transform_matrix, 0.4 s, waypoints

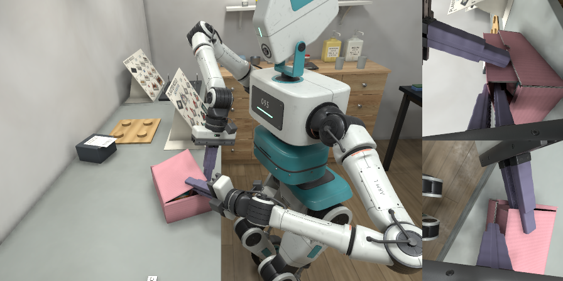R 382 57 93, 23 8 -97, 97 -1 23, 0. L 442 77 100, 45 -88 -15, -28 2 -96, 7. Base. Camera 597 757 625, -28 -83 -48, -94 34 -4
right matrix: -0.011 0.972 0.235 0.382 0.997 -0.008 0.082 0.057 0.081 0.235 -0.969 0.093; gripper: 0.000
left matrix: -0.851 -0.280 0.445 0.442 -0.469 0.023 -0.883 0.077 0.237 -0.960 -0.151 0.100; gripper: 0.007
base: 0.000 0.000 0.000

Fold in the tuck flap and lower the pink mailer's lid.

right matrix: -0.009 0.970 0.241 0.380 0.997 -0.011 0.082 0.051 0.082 0.241 -0.967 0.103
left matrix: -0.856 -0.270 0.441 0.439 -0.465 0.028 -0.885 0.077 0.227 -0.962 -0.150 0.096; gripper: 0.004
